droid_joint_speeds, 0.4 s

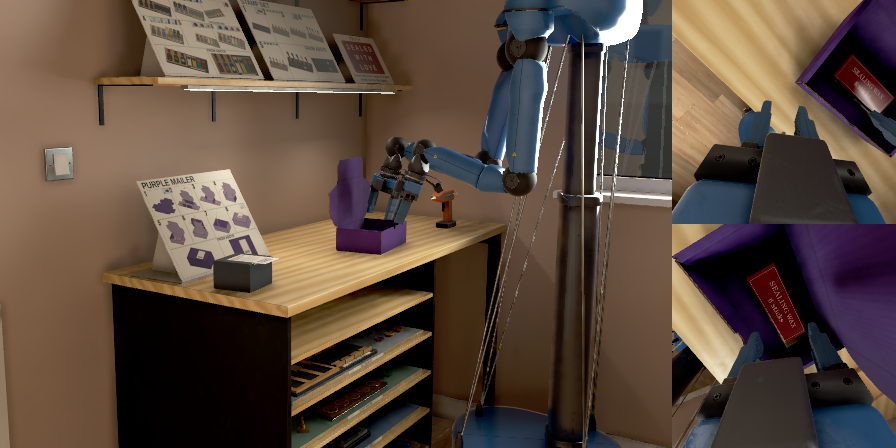R joints -19 7 100 -4 -93 -40, 507 -86 113, 24 1 -97, 82 -53 20, 66. L joints -29 -5 114 -13 -93 38, 432 77 120, 33 7 -94, 21 -98 0, 36. Torso joints 845. Base. Camera 279 2450 493, 14 -98 -16, -99 -15 1

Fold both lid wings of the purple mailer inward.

[0.78, -0.29, 0.46, 0.69, 0.01, -0.60, 0.57, 0.80, 0.25, -0.15, 1.04, 0.38, -2.02, 0.58, 0.000, 0.000, -0.001, -0.001]
